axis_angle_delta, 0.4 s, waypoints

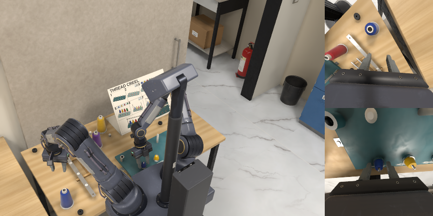R 270 -93 43, -25 0 -97, 0 -100 0, 44. L 388 328 182, 0 0 -100, 65 76 0, 44. Base. Camera -657 625 1436, 57 -51 -64, -62 -78 7

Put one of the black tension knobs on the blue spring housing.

right position: 0.6 -0.8 5.7; rotation: -0.01 -0.11 -0.99 14.8
left position: 8.2 0.2 0.8; rotation: -0.22 -0.35 0.91 13.3; gripper: 5.5
base: 0.0 0.0 0.0
